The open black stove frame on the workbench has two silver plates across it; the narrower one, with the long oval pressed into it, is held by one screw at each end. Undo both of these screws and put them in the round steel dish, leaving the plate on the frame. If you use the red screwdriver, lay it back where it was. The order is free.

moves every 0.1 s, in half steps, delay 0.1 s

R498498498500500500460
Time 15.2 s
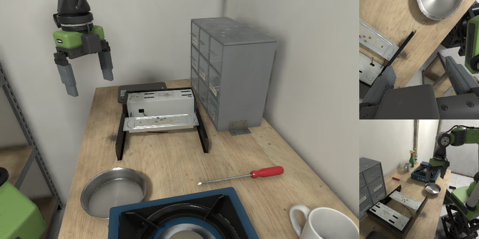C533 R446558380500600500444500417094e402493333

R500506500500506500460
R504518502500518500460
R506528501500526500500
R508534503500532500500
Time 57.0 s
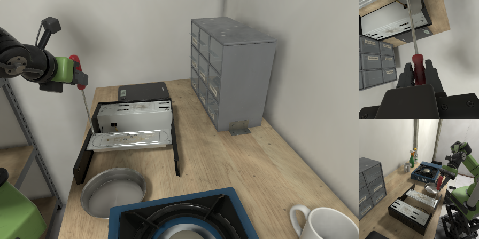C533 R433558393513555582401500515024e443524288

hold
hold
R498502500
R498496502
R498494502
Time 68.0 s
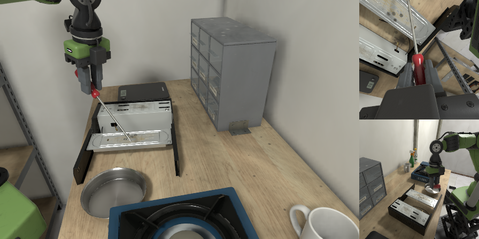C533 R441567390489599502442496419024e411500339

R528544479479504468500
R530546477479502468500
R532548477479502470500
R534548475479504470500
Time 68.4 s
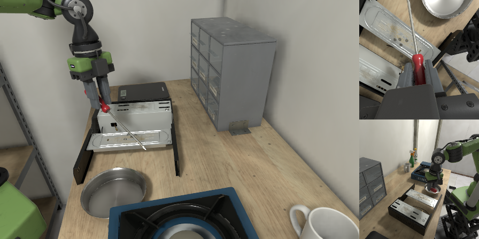C533 R448577386512598487439497421024e407502347

R538550472479504468500
R541554470479504468500
R536558476481504470500
R525560486483502473500e513550547
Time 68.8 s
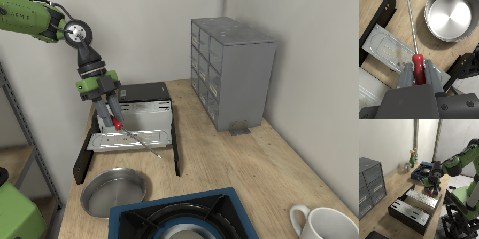C533 R457589380533590471435499424024e406509356

R500552500488500483500e516546539
R481542512e513536529
R481526512
R492514503
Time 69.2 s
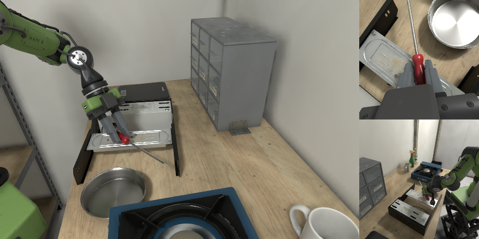C533 R457599381542584465435500424024e408516362

R498506498
hold
hold
R500500498500500500512
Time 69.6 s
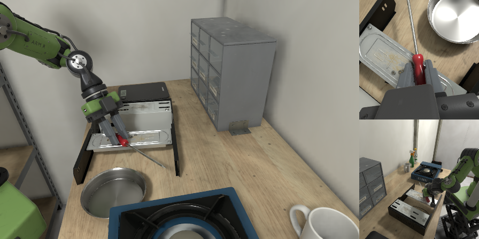C533 R456601381541584465435500424024e409516362

hold
hold
hold
hold
hold
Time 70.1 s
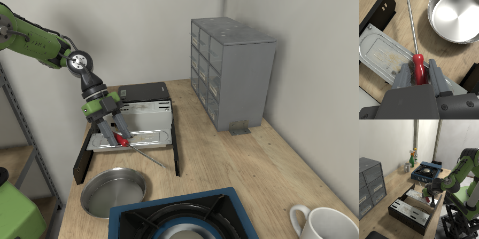C533 R456601382541584465435500424036e409516362

R505486491
R518464480
R528458473507502507500
R528468473516500519500
R528482475521500526500
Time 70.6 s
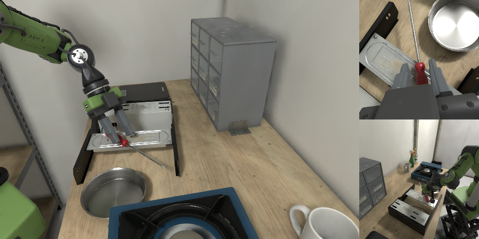C533 R461595378538587468435500424036e412510354

R524490478523500528500
R520494480525500528500
R518494480525500528500
R518494480527500530500
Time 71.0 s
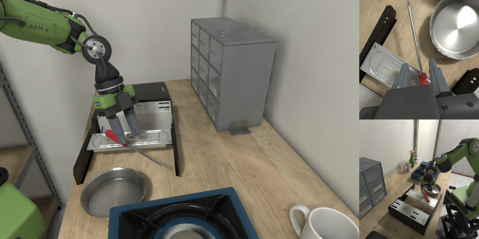C533 R466593373519597484435500424036e420507340

R520492482527500530500
R520492482525500528500
R518494482525500528500
R518492482525500530500
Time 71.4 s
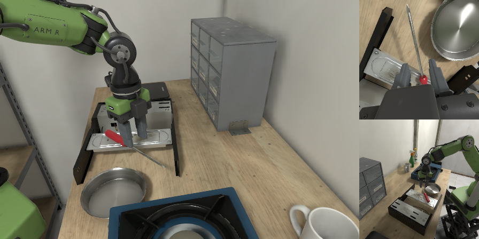C533 R471592369498600502435500424036e429508328

R518490480525500530500
R518490480525500530500
R520490482525500528500
R520490482525500528500
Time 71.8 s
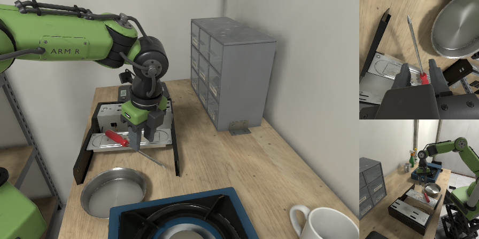C533 R475590365476595520435500424036e439516318

R518490482525500530500
R516490482523500528500
R515490485520500524500
R509492489516500519500
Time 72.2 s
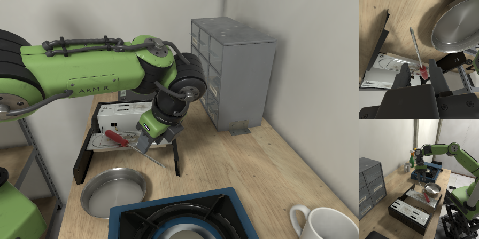C533 R480588361458583536435500424036e448528313

hold
hold
hold
hold
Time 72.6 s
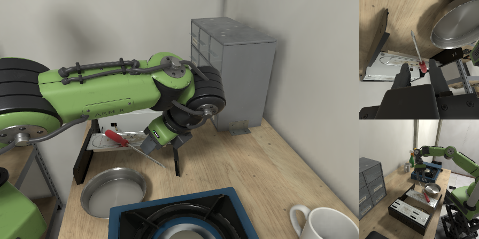C533 R481587360453578540435500424036e449532312

R481506514507500507500
R463514530514500517500
R449520539520500524500
R446522543523502526500
